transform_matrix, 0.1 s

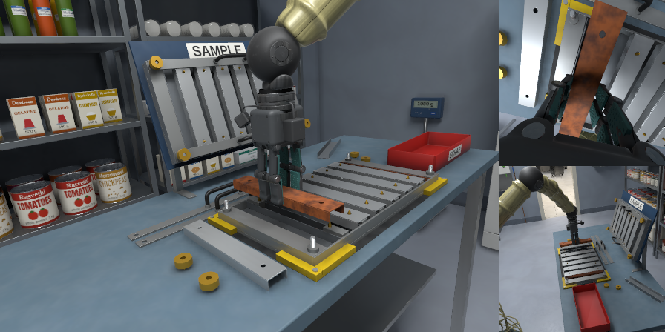R 798 10 88, 0 0 -100, -35 -93 0, 39. Base. Camera 577 498 295, 48 -83 -29, -87 -48 -8
matrix: 0.935 -0.355 0.002 0.798 -0.355 -0.935 0.000 0.010 0.002 -0.001 -1.000 0.088; gripper: 0.039
base: 0.000 0.000 0.000

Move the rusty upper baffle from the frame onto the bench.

matrix: 0.935 -0.355 0.004 0.813 -0.355 -0.935 -0.002 0.060 0.004 0.000 -1.000 0.091; gripper: 0.030
base: 0.000 0.000 -0.001
